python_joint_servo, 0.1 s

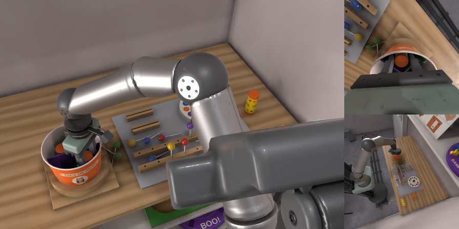R joints -6 36 33 98 -23 53 3, 504 261 117, 0 -1 -100, -71 71 0, 43. Torso joints 528. Camera -118 286 944, 61 -28 -74, -39 -92 3
arm.servo_j([-0.098, 0.622, 0.569, 1.713, -0.410, 0.931, 0.045])
arm.gripper.move(0.043)
torso.move(0.528)

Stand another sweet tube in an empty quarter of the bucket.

arm.servo_j([-0.090, 0.598, 0.581, 1.700, -0.392, 0.965, 0.031])
